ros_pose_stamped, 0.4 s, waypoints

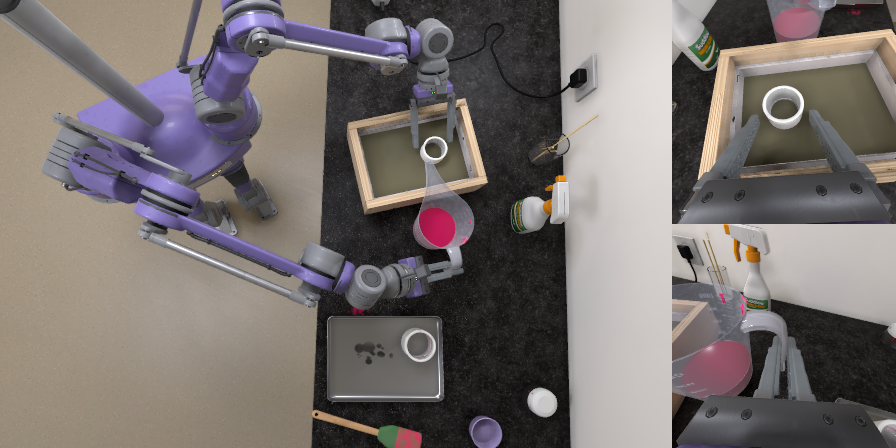R 576 485 126, 23 87 -43, 97 -26 0, 7. L 283 594 78, 68 -19 -71, -27 -96 0, 73. Camera 485 222 1147, -11 6 -99, 45 89 1
right_pose: {position: {x: 0.5759, y: 0.4848, z: 0.1258}, orientation: {x: -0.670, y: -0.515, z: -0.424, w: 0.326}}
right_gripper: {position: 0.0073}
left_pose: {position: {x: 0.2826, y: 0.5937, z: 0.0777}, orientation: {x: 0.915, y: -0.126, z: 0.380, w: 0.054}}
left_gripper: {position: 0.0734}

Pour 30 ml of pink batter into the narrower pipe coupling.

right_pose: {position: {x: 0.5757, y: 0.4845, z: 0.1264}, orientation: {x: -0.671, y: -0.513, z: -0.422, w: 0.329}}
right_gripper: {position: 0.0002}
left_pose: {position: {x: 0.3035, y: 0.5870, z: 0.0775}, orientation: {x: 0.915, y: -0.126, z: 0.380, w: 0.054}}
